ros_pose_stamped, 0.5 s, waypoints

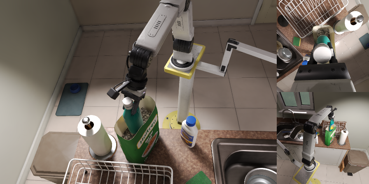R 644 8 1311, 45 -10 -89, -11 -99 5, 25. Camera 933 274 1907, -48 -36 -80, -47 87 -11
pose: {position: {x: 0.6444, y: 0.0080, z: 1.3114}, orientation: {x: 0.970, y: -0.047, z: 0.235, w: 0.039}}
gripper: {position: 0.0251}

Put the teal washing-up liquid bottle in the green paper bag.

pose: {position: {x: 0.6497, y: 0.0009, z: 1.1211}, orientation: {x: 0.970, y: -0.035, z: 0.240, w: 0.023}}
gripper: {position: 0.0192}
